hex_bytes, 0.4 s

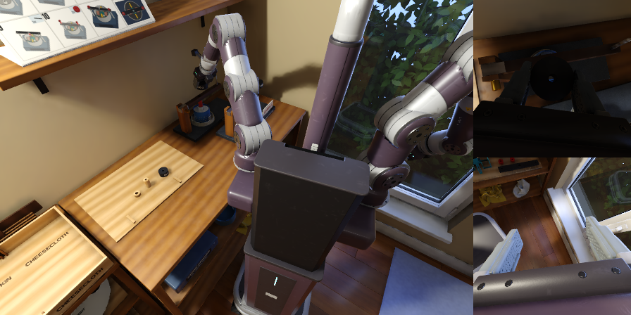R 567 597 629, -14 73 67, 72 -38 58, 94. L -183 572 1084, -33 81 48, 82 0 57, 58. Base. Camera 848, -1 71 70, 100 2 0

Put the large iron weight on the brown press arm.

8018008018008008000008A897285A7608118D97E1800800800
